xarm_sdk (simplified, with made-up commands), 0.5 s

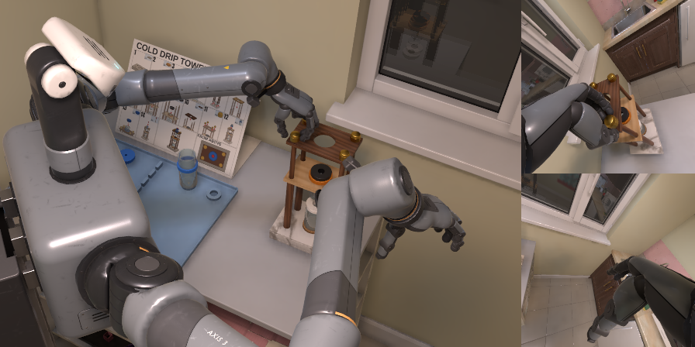R 542 -224 1396, 0 0 -100, 100 0 0, 96, tips 17 -13 122, 29 106 123, 6 107 125, -18 107 121. L 595 308 1162, -1 1 -100, -89 46 1, 27, tips 17 -25 123, 25 -69 124, 6 -69 124, -13 -40 67. Base. Camera -14 -780 2315, 30 62 -72, 91 -40 3
right.set_servo_cartesian([541.9, -224.0, 1395.9, -179.9, -0.1, 89.9])
right.set_gripper_position(850)
right.move_thumb(16.8, -12.7, 121.9)
right.move_index(29.1, 106.0, 123.5)
right.move_middle(5.6, 107.0, 124.6)
right.move_ring(-18.0, 106.8, 121.1)
left.set_servo_cartesian([594.8, 308.4, 1162.1, 179.2, 0.2, -117.2])
left.set_gripper_position(242)
left.move_thumb(17.1, -24.9, 123.2)
left.move_index(25.5, -68.5, 124.1)
left.move_middle(5.6, -68.9, 124.3)
left.move_ring(-13.1, -40.4, 66.7)
base.move(0.0, 0.0, 0.0)

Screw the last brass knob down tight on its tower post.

right.set_servo_cartesian([541.9, -223.4, 1396.0, -180.0, 0.0, 89.9])
left.set_servo_cartesian([595.8, 306.9, 1161.8, 180.0, 0.0, -56.0])
left.set_gripper_position(246)
left.move_thumb(17.0, -24.3, 123.0)
left.move_ring(-13.2, -40.4, 66.5)
